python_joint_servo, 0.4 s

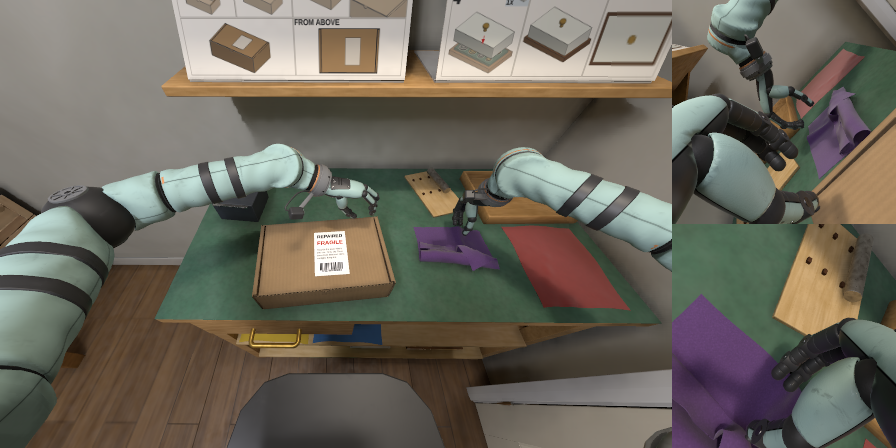R joints 58 74 -53 100 97 -87 69, 511 -329 71, -36 3 -93, 93 -7 -36, 35, tips 12 15 104, 18 63 105, 3 63 105. L joints 79 42 -69 92 126 -40 -32, 496 -62 144, 2 -39 -92, -3 92 -39, 29, tips 12 -19 104, 18 -60 105, 3 -60 105. Torso joints 220. Base. Head 0 43. Camera 156 -1 536, 62 0 -79, 0 -100 0
right.servo_j([1.006, 1.283, -0.917, 1.737, 1.695, -1.513, 1.208])
right.gripper.move(0.035)
right.move_thumb(0.012, 0.015, 0.104)
right.move_index(0.018, 0.063, 0.105)
right.move_middle(0.003, 0.063, 0.105)
left.servo_j([1.384, 0.732, -1.212, 1.608, 2.196, -0.691, -0.565])
left.gripper.move(0.029)
left.move_thumb(0.012, -0.019, 0.104)
left.move_index(0.018, -0.060, 0.105)
left.move_middle(0.003, -0.060, 0.105)
torso.move(0.220)
base.move(0.000, 0.000, 0.000)
head.move(-0.002, 0.751)

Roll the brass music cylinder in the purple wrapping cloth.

right.servo_j([0.844, 1.437, -0.849, 2.000, 1.391, -1.295, 1.343])
right.gripper.move(0.048)
right.move_thumb(0.012, 0.011, 0.104)
right.move_index(0.018, 0.068, 0.105)
right.move_middle(0.003, 0.068, 0.105)
left.servo_j([1.384, 0.731, -1.212, 1.607, 2.196, -0.692, -0.566])
left.move_thumb(0.013, -0.019, 0.104)
left.move_index(0.018, -0.059, 0.105)
head.move(-0.003, 0.751)
